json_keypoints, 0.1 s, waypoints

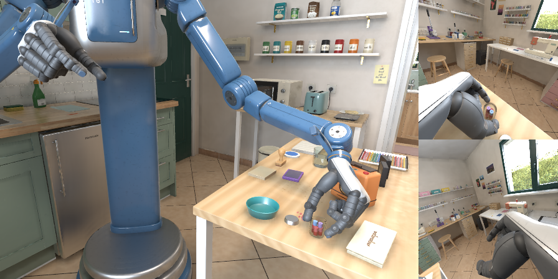R 645 23 1214, 31 73 -61, 95 -27 16, 36, tips 22 26 176, 21 106 178, 9 62 106, -15 58 94, -31 56 85. L 734 577 837, 16 -63 -76, -97 -25 1, 31, tips 21 -30 177, 21 -104 178, 9 -62 105, -14 -57 94, -30 -56 84. Camera 1284 185 1239, -95 16 -28, 16 99 1
{"right": {"points": [607.8, -64.4, 1286.5, 618.5, 30.9, 1209.1, 672.0, 15.8, 1218.4], "thumb": [21.7, 26.3, 176.5], "index": [21.3, 106.2, 178.1], "middle": [8.6, 61.6, 105.7], "ring": [-14.5, 57.5, 94.1], "little": [-30.7, 55.9, 84.9]}, "left": {"points": [715.3, 651.8, 928.2, 709.2, 570.1, 836.8, 758.9, 583.0, 836.3], "thumb": [21.0, -30.2, 176.5], "index": [21.5, -103.7, 178.0], "middle": [8.8, -61.9, 105.4], "ring": [-13.9, -57.0, 93.8], "little": [-30.0, -55.6, 84.4]}}

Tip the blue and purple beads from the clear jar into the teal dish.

{"right": {"points": [608.1, -65.1, 1286.3, 619.2, 30.2, 1209.0, 672.1, 15.2, 1218.2], "thumb": [21.7, 26.8, 176.4], "index": [21.1, 106.0, 177.8], "middle": [8.6, 62.1, 105.8], "ring": [-14.6, 57.5, 94.0], "little": [-30.2, 55.6, 84.5]}, "left": {"points": [714.5, 651.6, 928.9, 708.9, 570.1, 837.5, 757.5, 582.7, 837.0], "thumb": [21.2, -30.6, 176.5], "index": [21.4, -102.4, 177.9], "middle": [8.6, -61.4, 105.0], "ring": [-14.1, -56.5, 93.2], "little": [-30.1, -55.4, 84.3]}}
